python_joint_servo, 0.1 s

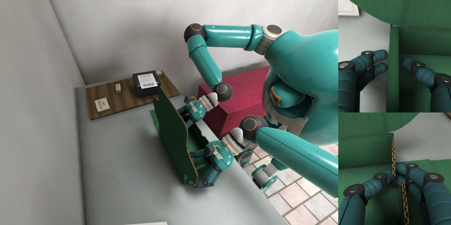R joints 111 53 -96 120 -156 83 20, 598 -101 34, 85 -5 -52, -6 -100 0, 0, tips 0 -7 145, 12 6 146, -12 7 147. L joints 102 56 -81 114 -144 75 1, 617 102 26, 74 -2 -67, -1 -100 1, 22, tips 0 21 145, 12 -19 146, -12 -19 146. Torso joints 395. Base. Camera 768 291 530, -27 -66 -70, -92 38 0
right.servo_j([1.932, 0.934, -1.671, 2.097, -2.714, 1.455, 0.353])
right.gripper.move(0.000)
right.move_thumb(0.000, -0.007, 0.145)
right.move_index(0.012, 0.006, 0.146)
right.move_middle(-0.012, 0.007, 0.147)
left.servo_j([1.786, 0.981, -1.407, 1.983, -2.512, 1.314, 0.023])
left.gripper.move(0.022)
left.move_thumb(0.000, 0.021, 0.145)
left.move_index(0.012, -0.019, 0.146)
left.move_middle(-0.012, -0.019, 0.146)
torso.move(0.395)
base.move(0.000, 0.000, 0.000)

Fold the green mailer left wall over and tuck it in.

right.servo_j([1.925, 0.922, -1.689, 2.096, -2.738, 1.472, 0.355])
right.move_thumb(0.000, 0.021, 0.127)
right.move_index(0.012, -0.019, 0.132)
right.move_middle(-0.012, -0.017, 0.133)
left.servo_j([1.793, 0.971, -1.413, 1.988, -2.523, 1.350, 0.038])
left.gripper.move(0.025)
left.move_index(0.012, -0.021, 0.147)
left.move_middle(-0.012, -0.021, 0.146)
torso.move(0.394)
